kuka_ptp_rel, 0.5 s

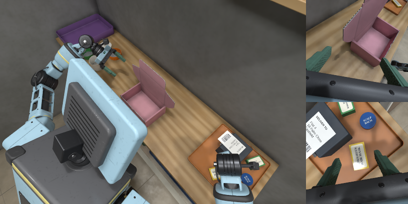R joints 93 76 -36 118 -107 111 74, 459 -470 121, 28 -26 -93, -68 -73 0, 75. L joints 118 56 -63 81 -56 79 -48, 597 270 189, 19 -76 -62, -97 -25 1, 110. Torso joints 331. Base. Camera 172 -279 890, 42 31 -85, 58 -82 -1

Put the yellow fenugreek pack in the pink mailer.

R: PTP_REL {A1 -5.34, A2 2.24, A3 -1.43, A4 2.32, A5 -1.73, A6 -5.81, A7 2.62}
